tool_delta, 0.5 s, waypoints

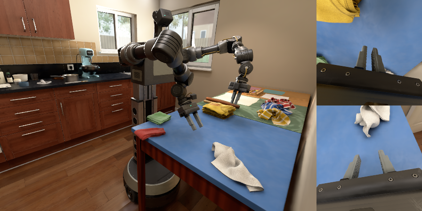R 204 340 671, 43 74 -52, -77 -1 -64, 44. L 480 275 882, -25 95 -18, 59 0 -81, 13. Base. Camera 1266, 1 33 94, 100 -2 0

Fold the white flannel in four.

R521501591498547502500 L500500500 B500500500
